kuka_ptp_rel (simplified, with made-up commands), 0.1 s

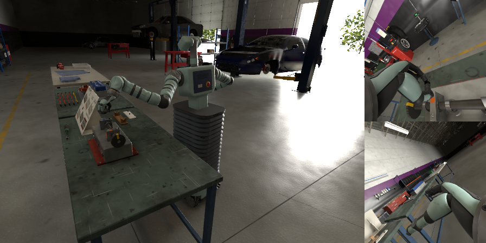R joints -6 73 -24 111 23 35 97, 402 -275 149, 21 98 -5, 98 -20 9, 81, tips 13 -10 103, 18 89 104, 3 90 105. L joints -42 49 83 91 70 -107 82, -11 801 250, 3 9 -100, 29 -95 -8, 1, tips 15 -28 90, 16 -47 92, 5 -38 53. Torso joints 228. Base. Camera -1099 1230 666, 66 -64 -38, -69 -72 2

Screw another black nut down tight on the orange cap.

L: PTP_REL {A1 0.35, A2 -0.17, A3 -1.03, A4 -2.82, A5 -1.13, A6 0.61, A7 0.06}
L: GRIP(0.0)
